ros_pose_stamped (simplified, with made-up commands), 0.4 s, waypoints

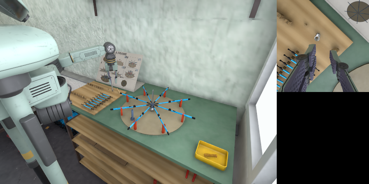R 726 154 110, 2 1 -100, 66 -76 1, 28. Base. Camera 25 -530 562, 73 48 -50, 54 -84 -1
pose: {position: {x: 0.7262, y: 0.1539, z: 0.1095}, orientation: {x: -0.937, y: -0.350, z: -0.009, w: 0.000}}
gripper: {position: 0.0276}
base: {forward: 0.0000, left: 0.0000, turn_left: 0.000}

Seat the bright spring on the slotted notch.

pose: {position: {x: 0.7376, y: 0.1803, z: 0.0955}, orientation: {x: -0.924, y: -0.381, z: -0.004, w: 0.000}}
base: {forward: -0.0001, left: 0.0000, turn_left: 0.000}
